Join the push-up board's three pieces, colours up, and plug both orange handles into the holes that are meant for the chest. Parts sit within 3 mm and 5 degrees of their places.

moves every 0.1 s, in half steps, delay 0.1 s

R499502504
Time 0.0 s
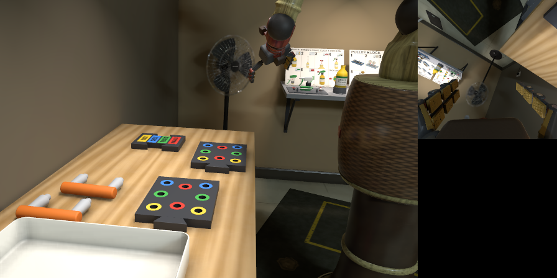C518 R558541580503560580413542472132e595404528

B501503500
B502511499
B504522499
B507534499
B509545500
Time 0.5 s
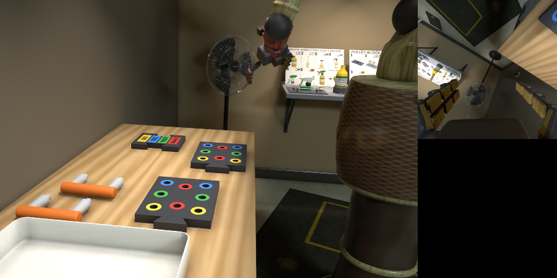C518 R555542577503560580413541472132e592404523

B510554501
B511560501
B512564501
R505498504 B513564501
B512562501
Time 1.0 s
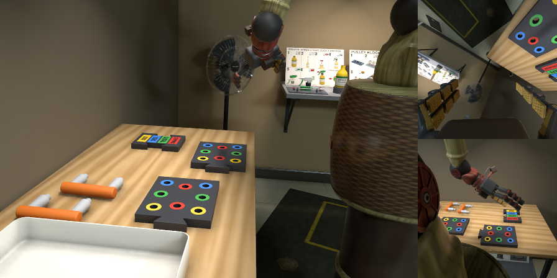C518 R541541547503559580413542472132e580404495

B511557500
B510550500
B508541500
B506531500
B504519500
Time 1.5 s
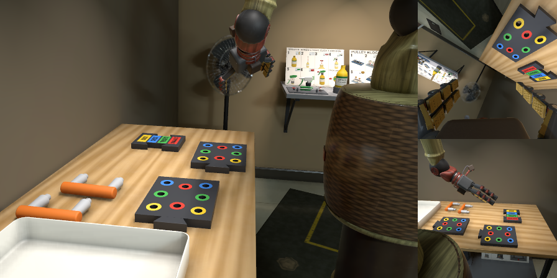C518 R529542522503559580414542472132e567404467

hold
hold
hold
hold
hold
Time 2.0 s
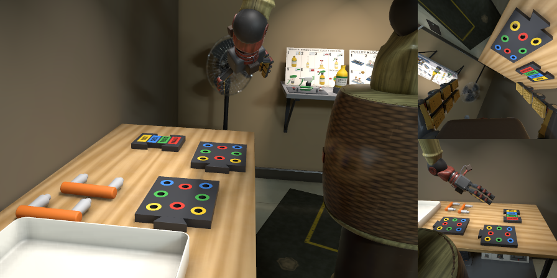C518 R528542522503560580413542472132e566404465

hold
hold
hold
hold
hold
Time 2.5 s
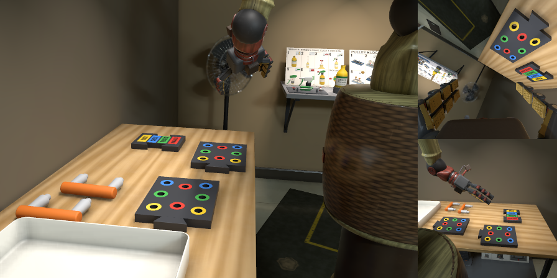C518 R528542521503560580414542472132e566404465

R498500506498504503471
R493506510494508505500
R482512517486516512500
R476518525478524519500
R474520528472528524500
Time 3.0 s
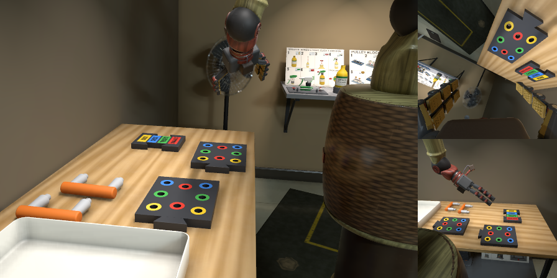C518 R524545524507567574408532479130e565404469

R471522528467528528500
R471522526463528532500
R471520526464528535500
R471518526466528535500
R471518526468528536500
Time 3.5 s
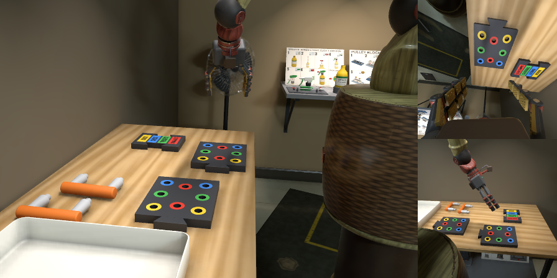C518 R517550530502586551400504497103e568402479

R471520526470528537500
R471520526471530538500
R471520526472530537500
R470520527474530538500
R468520529477530538500
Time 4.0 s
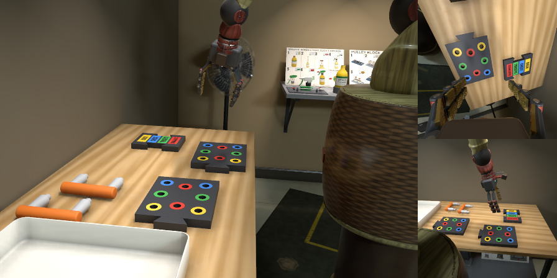C518 R507557538480594528409472530103e570403493

R467522530480532537500
R464522531482534534500
R463526532483536532500
R459528534486538529500
R457530538486542525500
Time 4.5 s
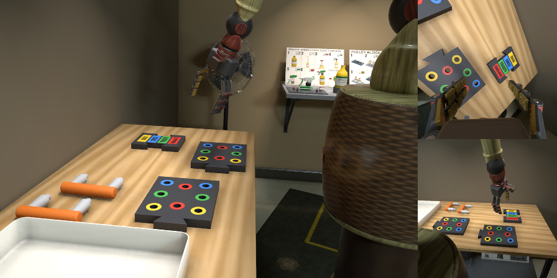C518 R498563546462590522432457559103e569409502

R453532543487544520500
R449536545486546515500
R449538545484546508500
R452536541482544501500
R460524533483532500500
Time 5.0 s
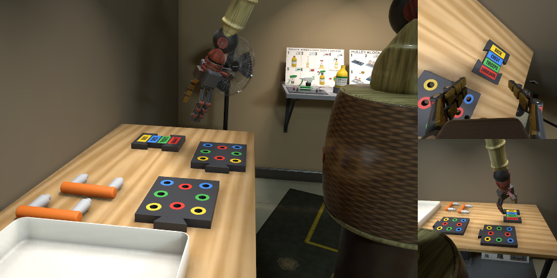C518 R485573558460588526468460586103e562424507

R474510521490518500500
R489504512493510500500
R498506506494508501500
R500508507494508501500
R496508509493508500500
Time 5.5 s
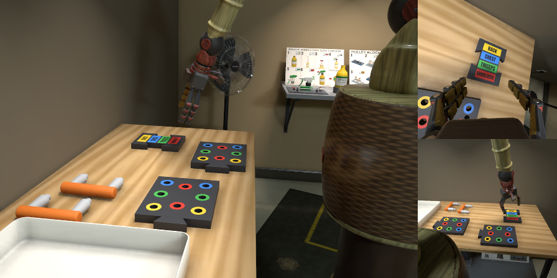C518 R479577563465590524483468593103e552428514

R488504509493508500500
R488506506492508501500
R491504506492508501500
R492504507493508500500
R484512515487512500500
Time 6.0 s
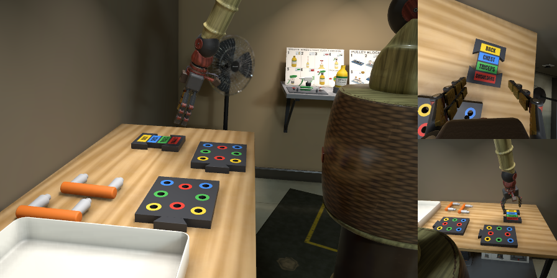C518 R476579566467592521490475596103e551431516

R466528529476522502500
R452538537469528504500
R454540535472526504500
R466532525479518504500
R482522511488510506500
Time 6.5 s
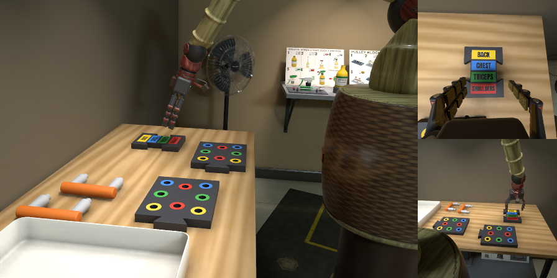C518 R466588573468594507509496599103e547444524

R494510501495506504500
R500502497
hold
hold
hold
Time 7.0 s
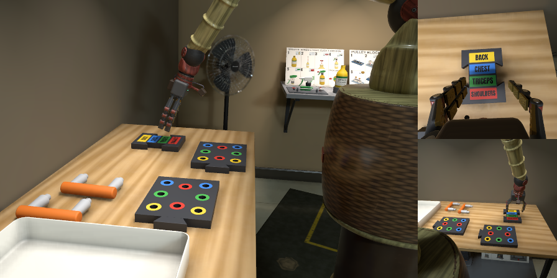C518 R464591574467594505513500599103e545450527

hold
hold
R505494496
R505492494
hold
hold
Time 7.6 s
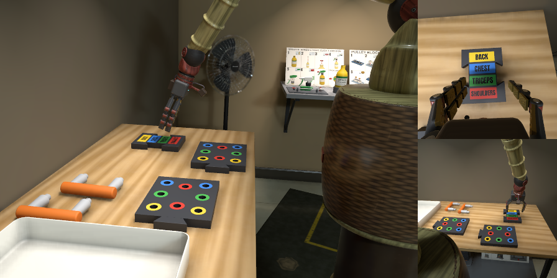C518 R465591574467594505513500599103e546449527

hold
R497502498
R492508494
R484520488499498502500
R478530483500498503500
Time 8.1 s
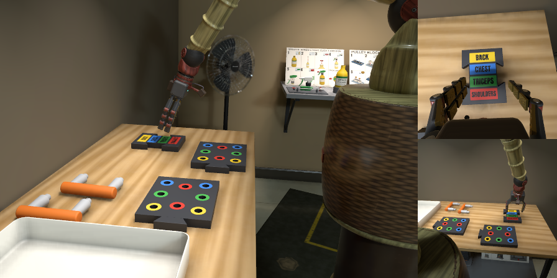C518 R463592574467594504513500599103e544452527

R475540486
R477542490
R484538495
R490530497
R496520499
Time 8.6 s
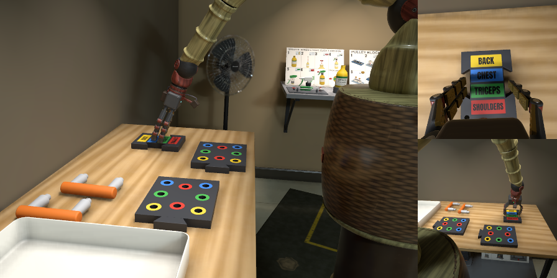C518 R457603572466594504512500599103e540463527

R497510498
R500502497
R501498498
hold
hold
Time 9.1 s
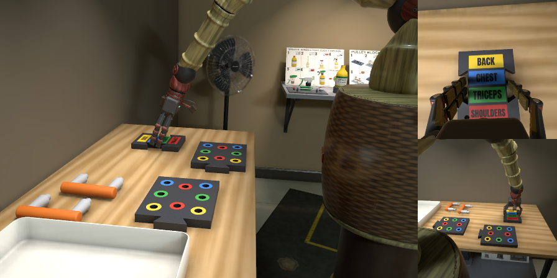C518 R456606572466594504512500599103e539465527

R502496497500498500497
R501496496500498500460
R501496496501500498460
R502494497501500498460
hold
R501496498499500502460
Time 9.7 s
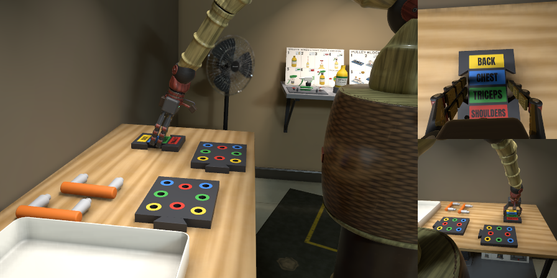C518 R456606571466594504511499599096e539464526

R501496498499500502460
R501496498500500500490
R501498498500500500490
R502496497500500500490
R502490497
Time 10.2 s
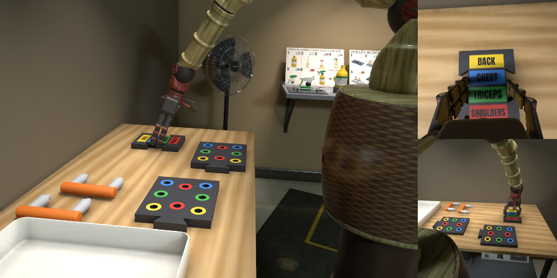C518 R456606572466594504511500599092e539465527

R502484497
R501470498
R501458498
R501454498
R502460497
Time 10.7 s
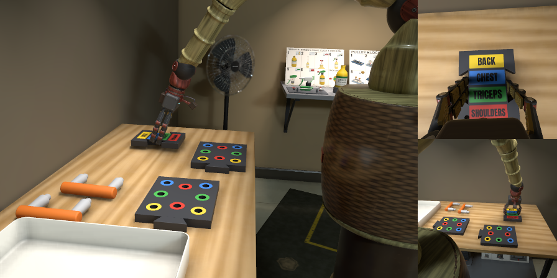C518 R456601572466594504511500599092e540459526

R501472498499500502500
R501482498
R501488498
hold
hold
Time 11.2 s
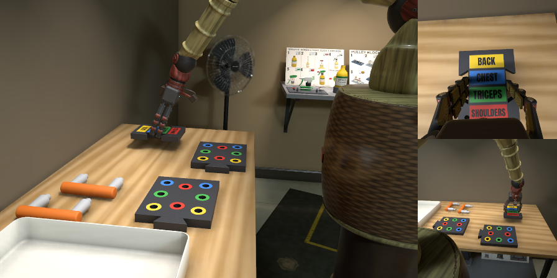C518 R456596572466594504511500599092e541457526

hold
R507494490
R513494482
R521496468
R528500459
R533506450
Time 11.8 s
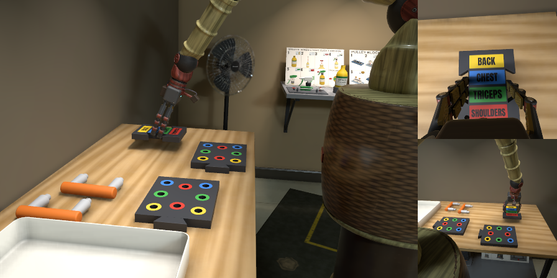C518 R459596567465594504511500599092e542453523

R534512448498502499500
R526522459
R516524475
R508522489
R505514496
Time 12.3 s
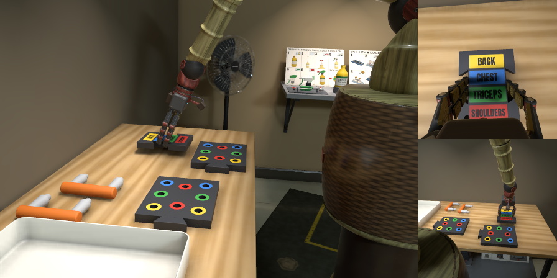C518 R465602558466594504512501599092e542454520

R504510498
R504508498
R502506497502500501500
R502506497
hold
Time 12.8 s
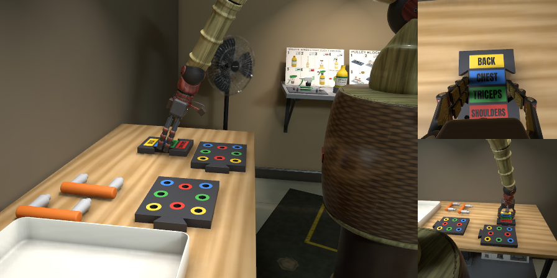C518 R465606558466594504512500599092e541456521

hold
hold
hold
hold
R501500498500500500512
hold
